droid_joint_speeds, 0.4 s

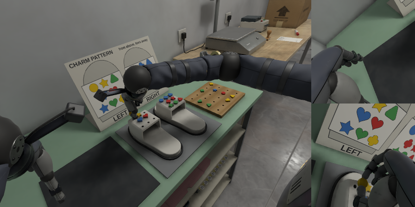R joints 89 0 -81 76 48 -100 88, 604 67 99, 2 -1 -100, 95 -32 3, 6, tips 18 31 107, 18 61 109, 7 44 66, -10 42 59, -22 41 53. L joints 95 80 -72 119 78 -81 40, 482 356 174, 0 0 -100, -100 -2 0, 96, tips 15 12 123, 21 -103 125, 4 -106 126, -13 -107 121, -28 -104 102. Torso joints 598. Camera 158 303 491, 64 -50 -58, -67 -74 -10

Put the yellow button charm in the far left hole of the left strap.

[-0.07, 0.01, -0.04, 0.02, -0.05, 0.04, 0.04, 1.00, 0.000, 0.000, 0.000, 0.000, 0.000, 0.000, 0.000, 0.000, 0.000, 0.000, 0.000, 0.000, 0.000, 0.000, 0.000, 0.00, 0.00, 0.00, 0.00, 0.00, 0.00, 0.00, 0.00, 0.000, 0.000, 0.000, 0.000, 0.000, 0.000, 0.000, 0.000, 0.000, 0.000, 0.000, 0.000, 0.000, 0.000, 0.000, 0.000]
